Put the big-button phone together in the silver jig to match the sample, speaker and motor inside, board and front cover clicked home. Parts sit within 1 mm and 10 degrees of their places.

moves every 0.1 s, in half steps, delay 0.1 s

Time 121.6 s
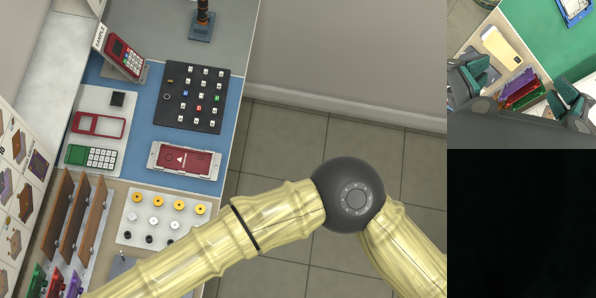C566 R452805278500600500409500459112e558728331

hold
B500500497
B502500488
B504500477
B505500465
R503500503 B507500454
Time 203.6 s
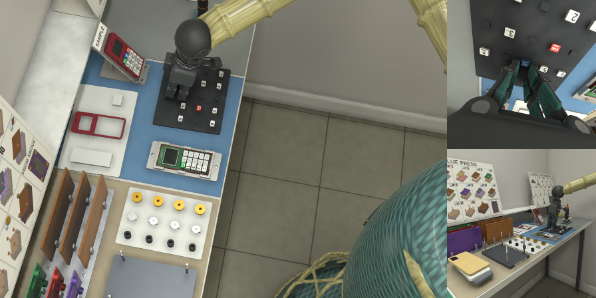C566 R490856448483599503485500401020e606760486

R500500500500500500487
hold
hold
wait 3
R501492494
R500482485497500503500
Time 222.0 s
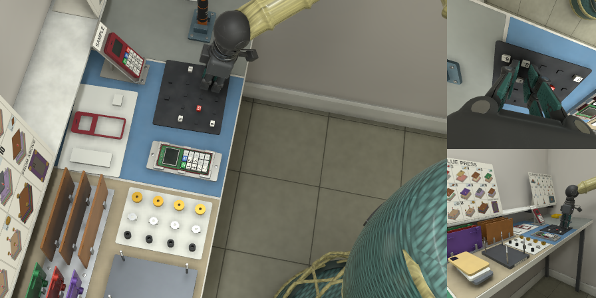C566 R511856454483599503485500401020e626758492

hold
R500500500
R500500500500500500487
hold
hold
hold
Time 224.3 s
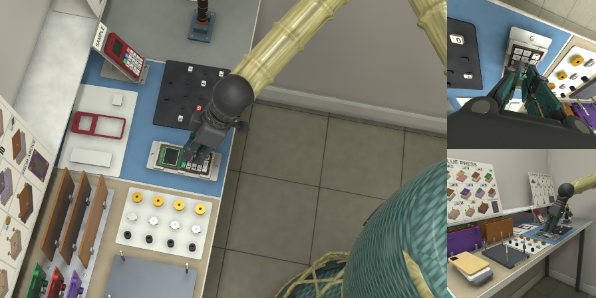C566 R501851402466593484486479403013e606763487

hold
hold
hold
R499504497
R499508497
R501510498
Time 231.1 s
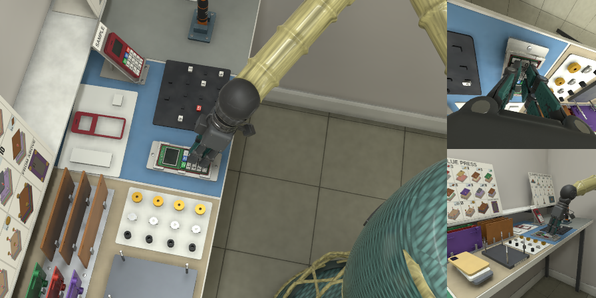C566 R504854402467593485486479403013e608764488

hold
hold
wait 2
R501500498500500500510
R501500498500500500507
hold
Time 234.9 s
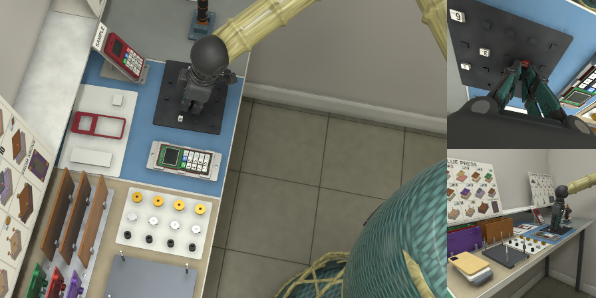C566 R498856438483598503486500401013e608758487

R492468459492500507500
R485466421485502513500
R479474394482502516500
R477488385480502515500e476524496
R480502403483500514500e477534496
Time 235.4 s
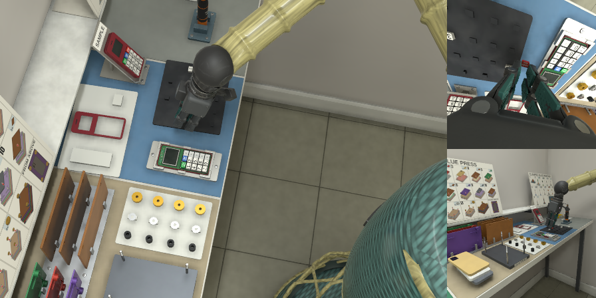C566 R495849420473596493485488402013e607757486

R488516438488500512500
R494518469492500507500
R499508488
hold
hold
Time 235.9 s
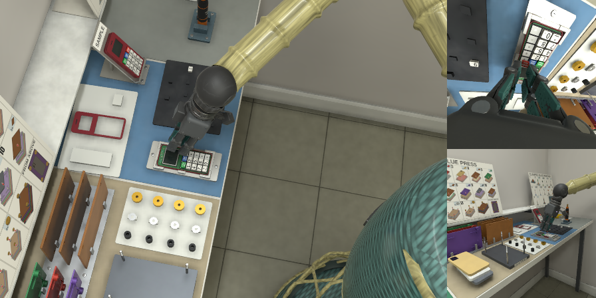C566 R492852408467593485486480403013e603763486

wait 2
R500504500
R500508500498500499500
R498510499
R500508500
R500504500
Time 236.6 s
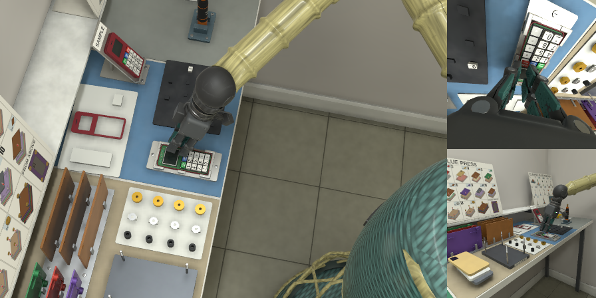C566 R492854408467593485486479403013e603764486

R500502500
R502502501
hold
hold
hold
hold
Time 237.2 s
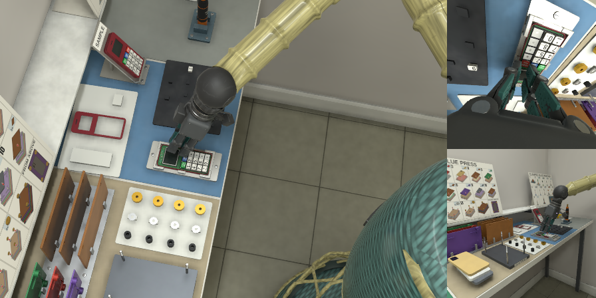C566 R493854408467593485486479403013e603764486

hold
hold
R500498500500500500510
R500498500500500500507
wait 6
R502492505503500499500
R504482515503500497500
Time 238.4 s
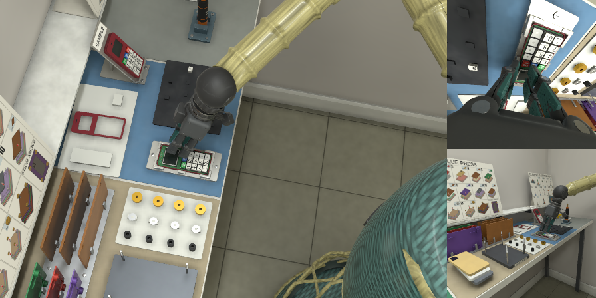C566 R493854408467593485486479403020e603764486

R508478541506500496500
R511482568508500493500
R516488597511500490500e542484514
R518496616512498488500
R521506624514498489500
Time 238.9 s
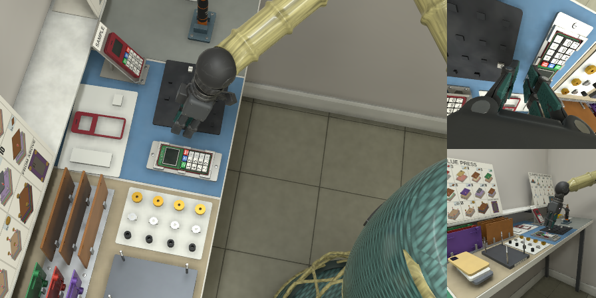C566 R496849426473596492485487402020e612759488

R520512621514500489500
R517518604512500488500
R513520583511500490500
R509520554509500495500
R505518528505500498500
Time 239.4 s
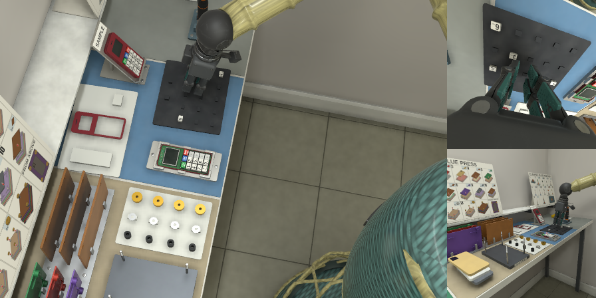C566 R500853452482598500485498401020e618757490

R502516510
R499512502
hold
hold
hold
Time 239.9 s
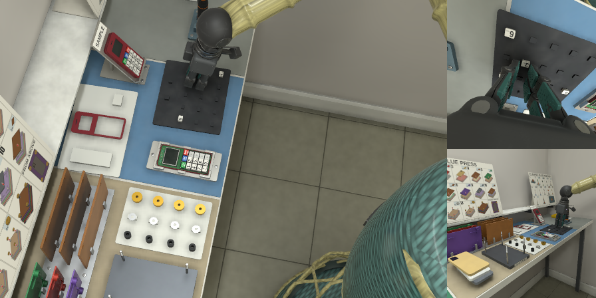C566 R501856456483598502485500401020e618759490

R499500497501500498500
hold
hold
R500498500
hold
R500500500500500500487
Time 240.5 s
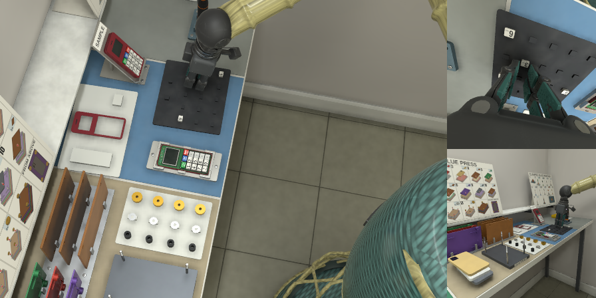C566 R501856456483599503485500401020e617758490

hold
hold
hold
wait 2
R501498498
R499490493499500502500e504506502
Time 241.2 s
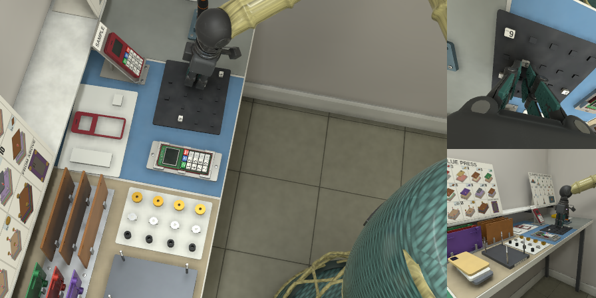C566 R501856456483599503485500401013e617758490

R498482484497500503500
R496476459493500506500
R492472431492500507500
R488474400489500510500
R487480382486500511500
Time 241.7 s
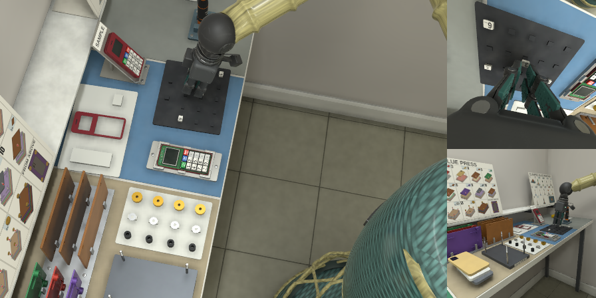C566 R499850441477597497485493401013e616757490

R488490376484500511500
R487496378484500512500e467520492
R487504391486500511500e467526492
R490510410487502510500e469524491
R494514440490500507500e482524496
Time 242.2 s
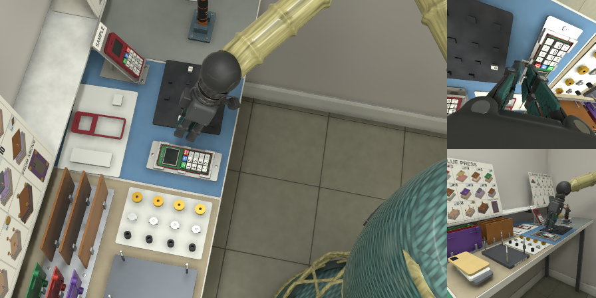C566 R496850411468594485486480403013e607761487

R498514471
R499508488497500501500
hold
R500500500
hold
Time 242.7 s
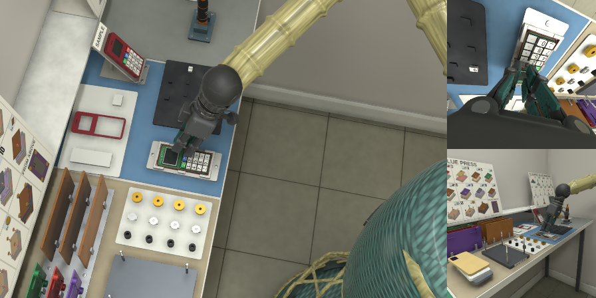C566 R495852407467593483486478404013e606763487

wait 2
R498504499
R498508499
R500510500
R500508500
R500504500
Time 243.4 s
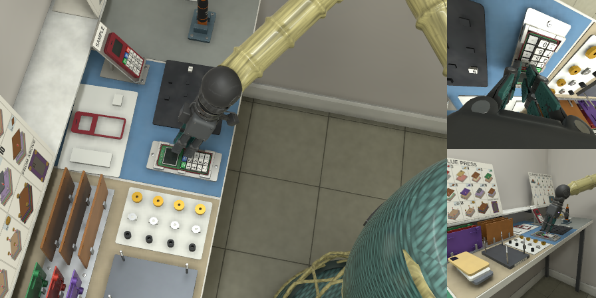C566 R495853407467593483486478404013e605764487

R500502500
R502500501
R502500501
R502500501
hold
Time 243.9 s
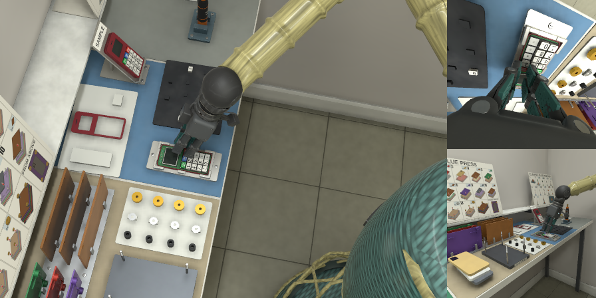C566 R496854408466593483486478404013e606765487

hold
hold
hold
R500500500500500500510
R500500500500500500507
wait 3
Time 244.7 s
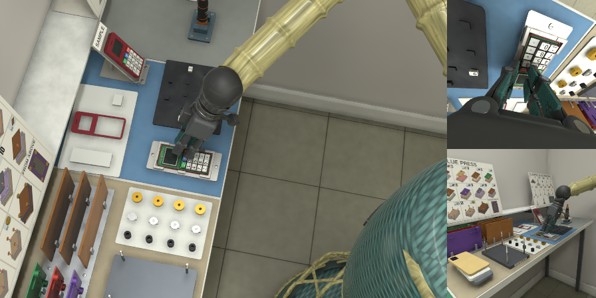C566 R496854408466593483486477404020e606765487

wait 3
R500492504502500501500
R503484512503500499500
R511480534504500495500
R518480558507500494500
R525486586510500493500e552484517
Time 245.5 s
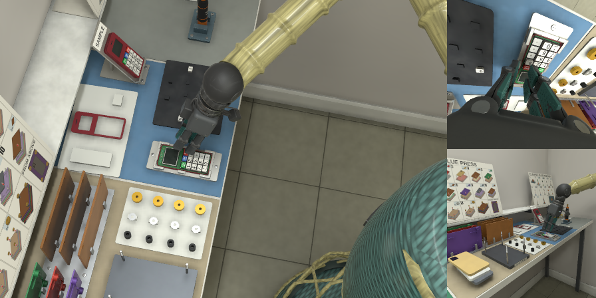C566 R497851413468594486486480403020e610760488

R530492603510498492500
R535500617511498490500
R535506623514500489500
R534510620514500489500
R533514611513500490500e544498509
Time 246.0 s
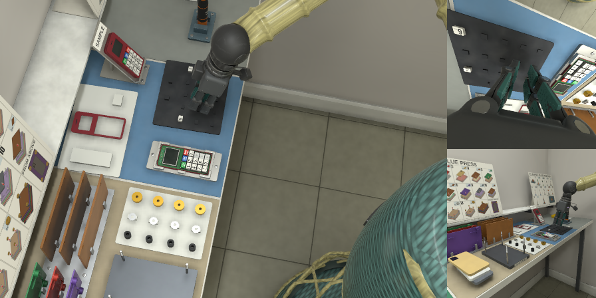C566 R506850443476597495486491401020e625757492

R527516596510500492500e534504507
R522518573510500493500e518506504
R511516544507500494500
R505514522
R501512507503500499500
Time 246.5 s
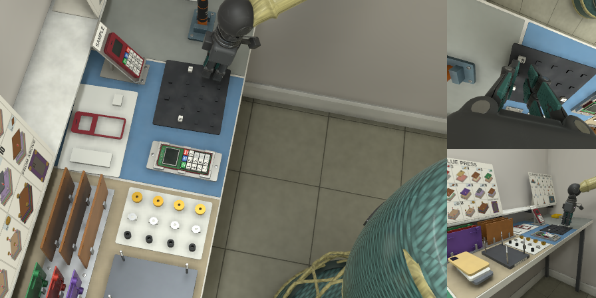C566 R512854462482598502486499401020e631758493

R501510503
R500508500
hold
R499500497
hold
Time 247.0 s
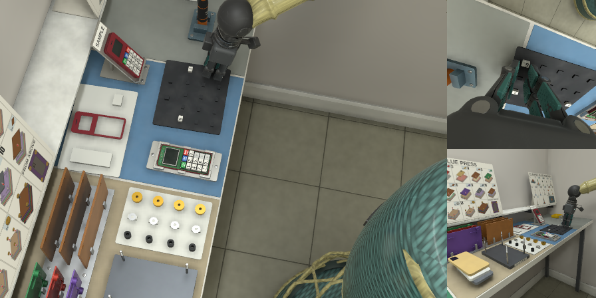C566 R512856463482598503486500401020e631759493

hold
hold
R500500500500500500487
hold
hold
hold
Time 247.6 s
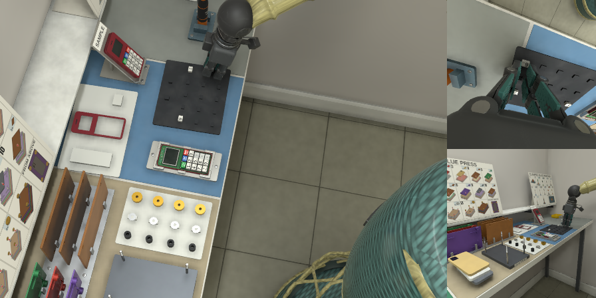C566 R512856463482598503486500401013e631759493

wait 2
R499494497
R497488492
R494482475497500501500
R489476451494500504500
R483474426492500507500
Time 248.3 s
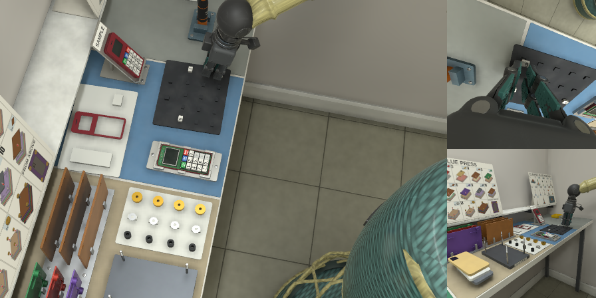C566 R512854461482598502486499401013e630758493

R477478404490500508500
R472482387487500510500e464504493
R471486375487502510500e452510490
R471492375487502510500e448516490
R471498379487500510500
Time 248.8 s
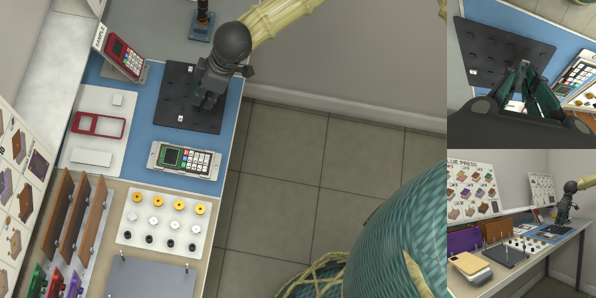C566 R504849431474596493485488402013e618758490

R475504395487500510500
R480510412490500508500
R487514437490500507500
R491514465
R496510485497500503500
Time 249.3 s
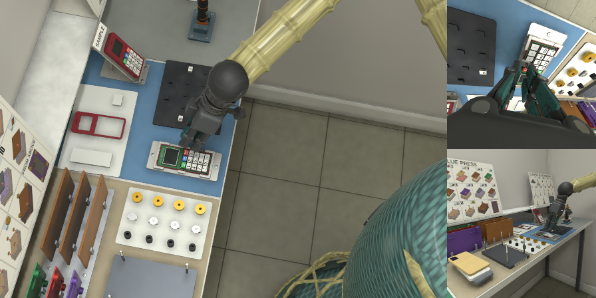C566 R499850409468593485486479403013e608761488

hold
hold
hold
hold
hold
R500504500
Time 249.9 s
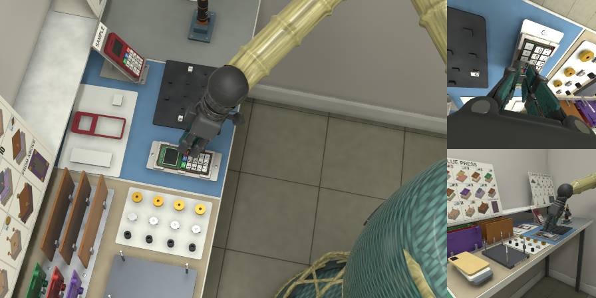C566 R498852407466593483486477404013e608762488

R501508498
R499510497
R500508500
R500504500
R500502500
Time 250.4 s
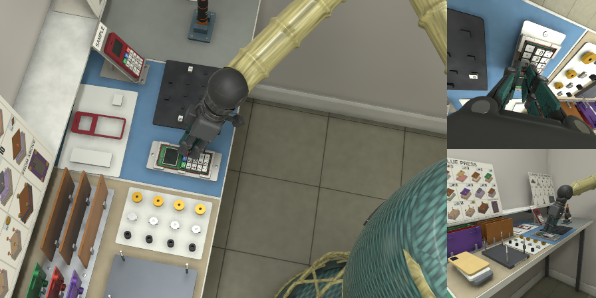C566 R499854407467593483486477404013e607763487

R502502501
hold
hold
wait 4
R500500500500500500510
R500500500500500500507
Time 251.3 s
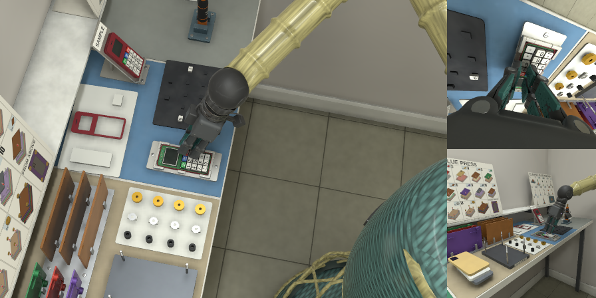C566 R499854407466593483486477404013e608764488

hold
hold
hold
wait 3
R498486505503500497500
R492474518509498495500e494480495
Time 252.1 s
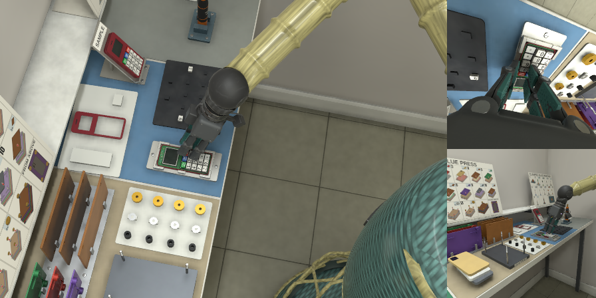C566 R499853408467593484486478403020e607763487

R477476547514498489500
R460488574518500484500
R453504586521500483500
R456520583521498483500
R469524560516498488500e465502484
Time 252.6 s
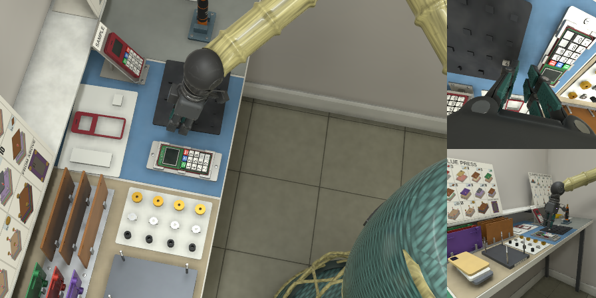C566 R489852426480598498486495401020e599756483

R483524534510500492500
R494522513506500496500
R498514504
hold
hold
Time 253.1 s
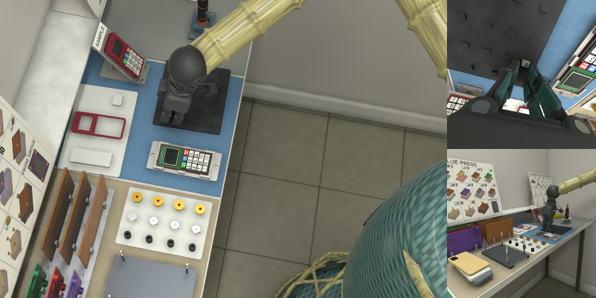C566 R487856431484599503486501401020e596758482

hold
hold
hold
R498500499500500500487
hold
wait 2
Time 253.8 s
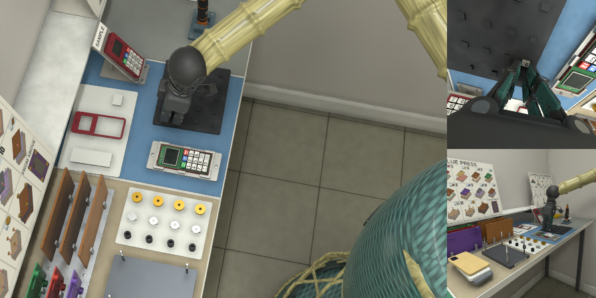C566 R487856430483599503486501401013e596758482

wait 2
R504492495499500502500
R508480488496500505500
R519468467491502509500
R539464438485502513500
R553472416483500514500
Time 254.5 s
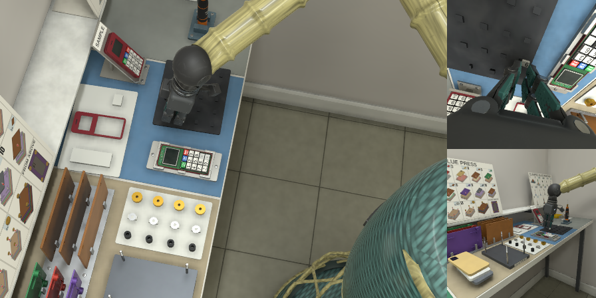C566 R489853427480598500485497401013e599756483

R557488407480500515500e545520522
R547504420483502514500
R531518450487502510500
R515518476491500505500
R507512490
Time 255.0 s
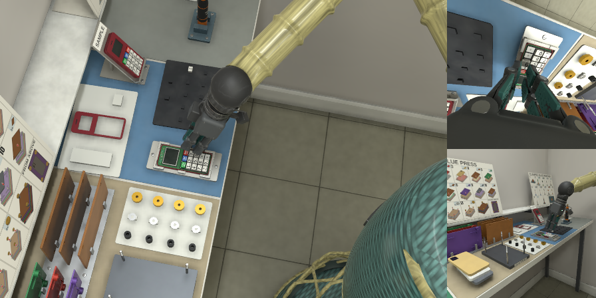C566 R501850407467594487485482403013e608760487

R502502496
hold
hold
hold
R497504501
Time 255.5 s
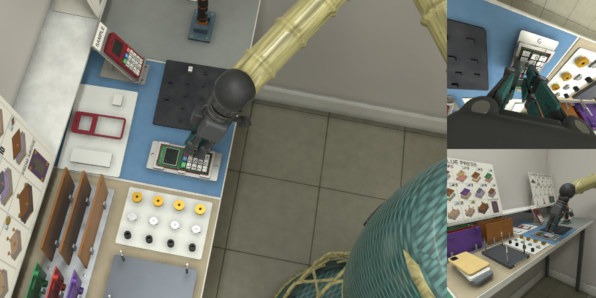C566 R502852406467593485486480403013e609761488

R497508501
R498508499
R500506500
R500504500
R500504500
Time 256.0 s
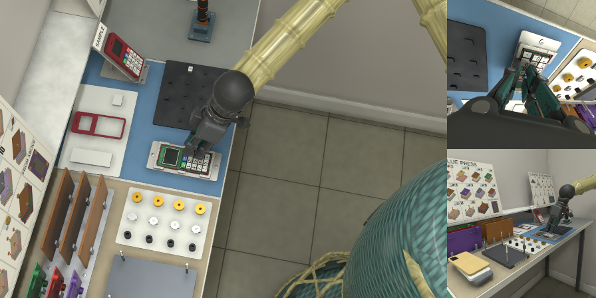C566 R502853406467593485486480403013e608762488

R502502501
hold
hold
hold
hold
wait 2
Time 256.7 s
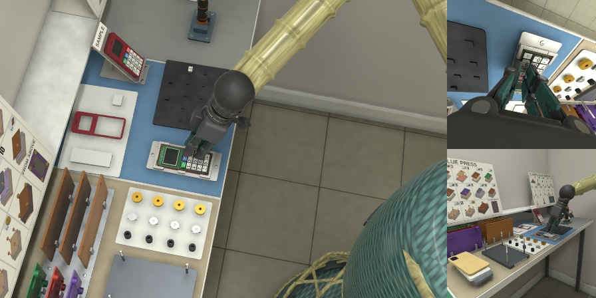C566 R502854406467593485486480403013e608762488

R500500500500500500510
R500500500500500500507
hold
hold
R501500498
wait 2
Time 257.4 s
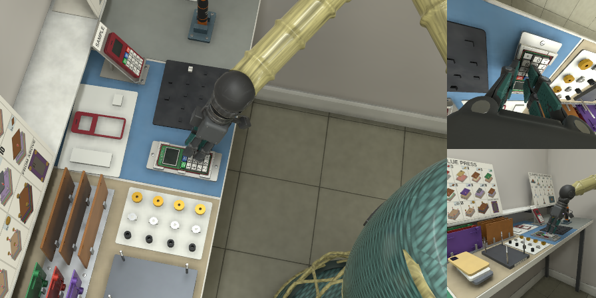C566 R502854406467593485486480403020e609762488

hold
R500492504
R498484514503500499500
R494480539504500495500
R489480563505498494500e518486504
R484486589508498493500e522488505
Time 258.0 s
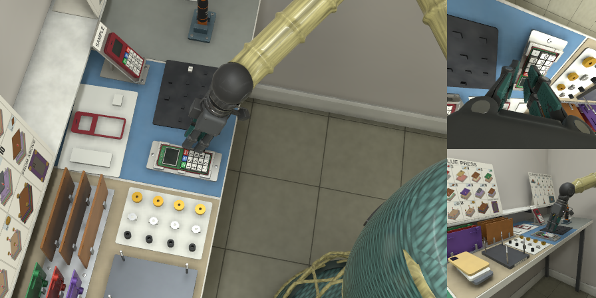C566 R501850412469594487485482403020e610760488

R481494610510500492500e520488505
R479498626511500490500e519494506
R476504632513500490500
R478510628513500490500
R480516618511500490500
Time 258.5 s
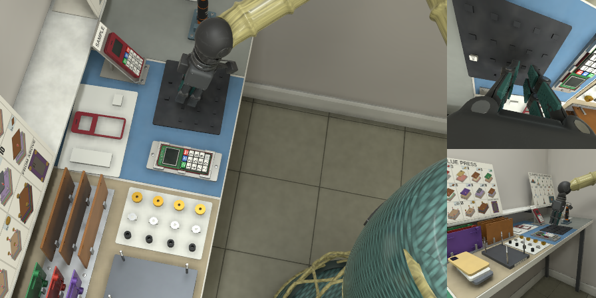C566 R495850447478597497485493401020e615758489

R484516600510500492500
R486518579509500495500
R491516549508500497500
R496514524505500498500
R497512507
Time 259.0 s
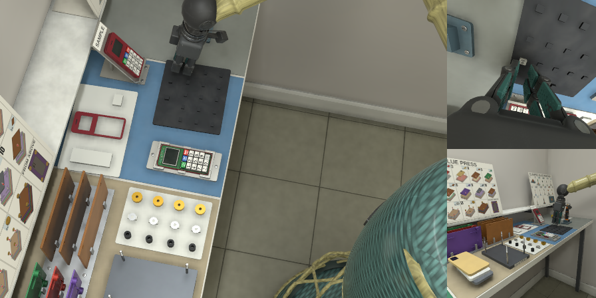C566 R493855466483598502485500401020e613759489

R500512500
R501508498
hold
hold
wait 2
R500500500500500500487
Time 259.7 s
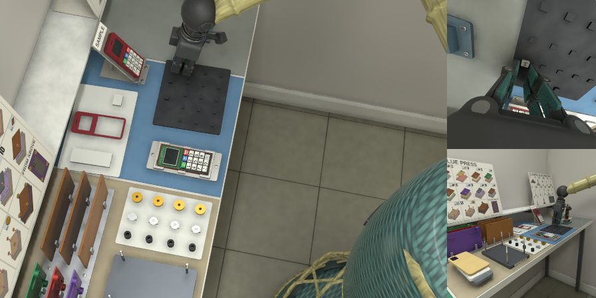C566 R492856466483598503485500401020e613760489

hold
hold
hold
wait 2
R500494496
R501488492
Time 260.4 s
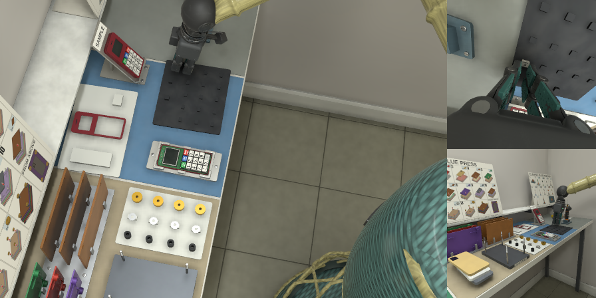C566 R492856466483598503485500401013e613760489

R505480474497500503500
R510476448494500504500
R515476421493500506500e512496503
R522478398492500507500
R525482380490500508500
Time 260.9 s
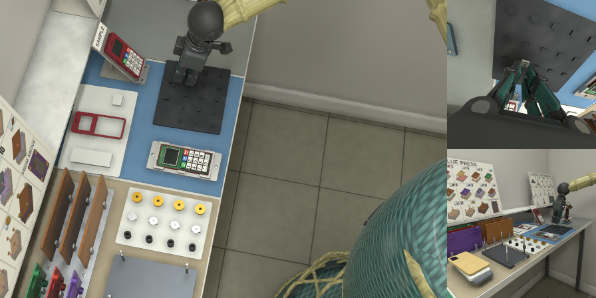C566 R495851453479598499485496401013e615758489

R528486368487500510500
R529492366487500510500
R527498372487500510500e488512497
R525504386488500508500e486520498
R520510406490500507500
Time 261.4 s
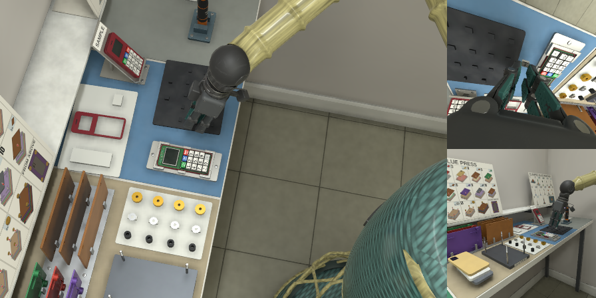C566 R503849416470595489486484402013e613758489

R512512433493500506500
R507516459
R503512484497500501500
R502506495497500501500
R501500498
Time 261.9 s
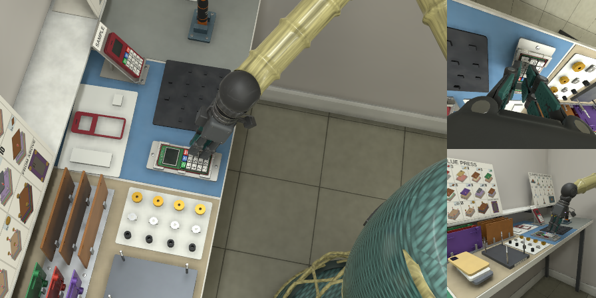C566 R505852406467593486486480403013e610761488

hold
hold
hold
R500504500
R500508500
R498508499
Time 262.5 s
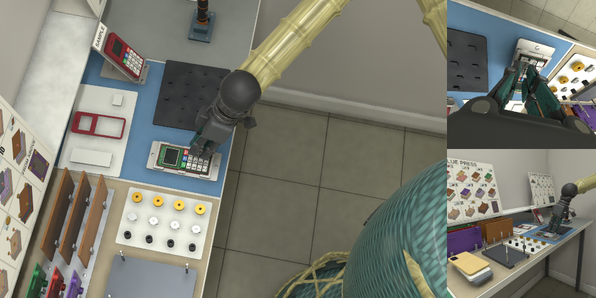C566 R505852406467593486486480403013e610761488

R498506499
R500504500
hold
R502502501
hold
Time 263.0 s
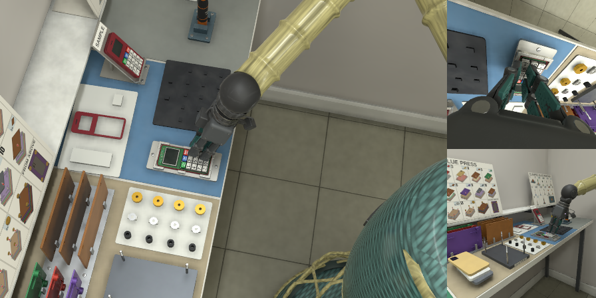C566 R505854406467593486486480403013e610762488

R502500501
hold
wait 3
R500500500500500500510
R500500500500500500507
hold
